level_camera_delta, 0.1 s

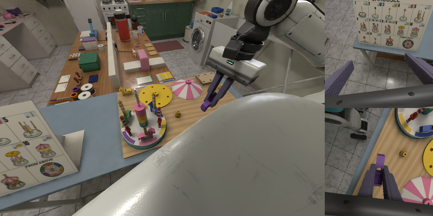R 178 297 267, -10 99 -6, -58 -1 82, 17. L -433 146 -200, -39 76 51, 80 0 60, 128. Base. Head -37 52. Camera 497, 0 78 62, 100 0 0

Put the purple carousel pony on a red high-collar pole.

R455466472499524501483 L500500500500500500500 B500500500 E501500
